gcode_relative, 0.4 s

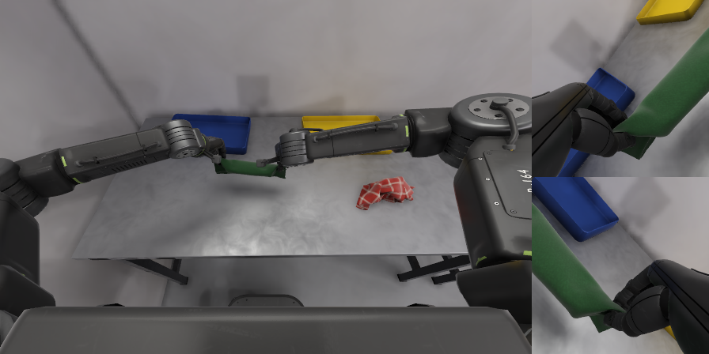R 512 -45 998, 0 -1 -100, 100 9 0, 1, tips 15 30 105, 16 46 106, 5 42 106, -10 38 102, -23 69 92. L 535 150 996, 0 1 -100, -95 31 1, 2, tips 15 -33 105, 19 -49 106, 4 -47 106, -10 -40 103, -23 -42 92. Base. Head 0 54. Camera 128 1 1479, 58 0 -81, 0 -100 0

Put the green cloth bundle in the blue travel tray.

T1 G91 G1 X27.1 Y33.9 Z6.5 A-0.3 B0.0 C-4.0 S0.0
T2 G91 G1 X40.8 Y31.5 Z7.5 A0.1 B0.1 C-4.2 S0.0
